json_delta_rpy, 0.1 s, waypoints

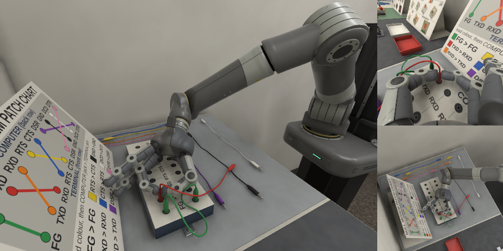R 737 174 884, 43 81 -40, 89 -46 3, 3, tips 0 -15 156, 30 106 171, 0 11 159, -30 106 171. Base. Camera 766 479 1213, -26 -85 -46, -96 29 1

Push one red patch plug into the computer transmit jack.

{"arm": {"position": {"x": 0.1, "y": 0.1, "z": -15.8}, "rotation": {"roll": -0.4, "pitch": 0.4, "yaw": 0.1}, "grip": 0.00, "thumb": {"thumb_x": 0.0, "thumb_y": 20.0, "thumb_z": -13.1}, "index": {"index_x": 0.0, "index_y": -6.2, "index_z": 3.5}, "middle": {"middle_x": 0.0, "middle_y": -32.2, "middle_z": -23.8}, "ring": {"ring_x": 0.0, "ring_y": -7.1, "ring_z": 4.5}}}
